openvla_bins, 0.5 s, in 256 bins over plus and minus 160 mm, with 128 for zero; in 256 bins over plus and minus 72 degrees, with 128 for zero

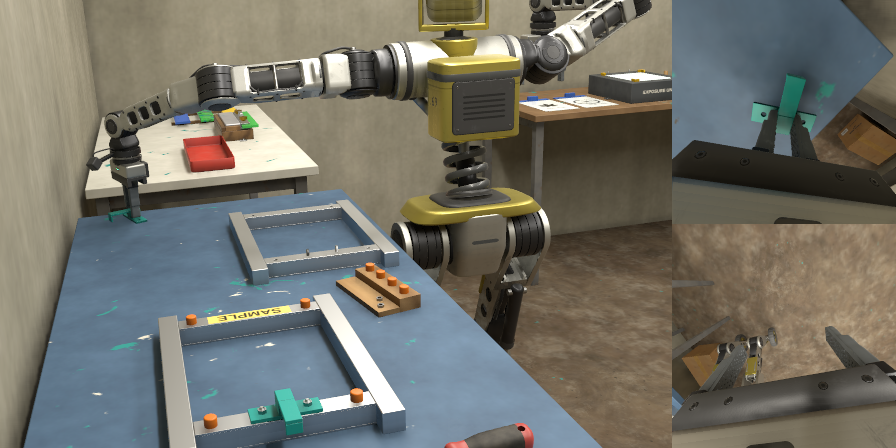R 573 -407 2170, 5 95 31, 97 -12 21, 110. L -481 -31 1845, 5 95 31, -56 -23 79, 19. Base. Camera 533, -5 -95 -31

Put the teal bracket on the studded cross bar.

128 128 128 128 128 128 255 126 85 114 128 128 128 2 128 128 128
